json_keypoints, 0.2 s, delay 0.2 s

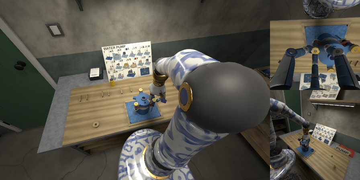R 345 -79 168, 1 0 -100, 54 84 1, 19, tips 0 -17 146, 17 10 146, -14 8 146. Base. Camera 15 131 704, 62 -17 -77, -26 -97 0
{"arm": {"points": [343.5, -79.2, 288.3, 334.3, -95.9, 168.2, 355.6, -62.8, 168.4], "thumb": [0.0, -17.4, 146.4], "index": [16.6, 10.0, 146.2], "middle": [-14.1, 8.1, 146.0]}, "base": [0.0, 0.0, 0.000]}

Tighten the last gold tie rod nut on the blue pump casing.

{"arm": {"points": [340.3, -79.7, 287.8, 330.0, -80.8, 167.6, 354.7, -78.2, 168.0], "thumb": [0.0, -5.8, 141.4], "index": [1.7, 0.8, 138.2], "middle": [-0.2, 0.1, 138.1]}}
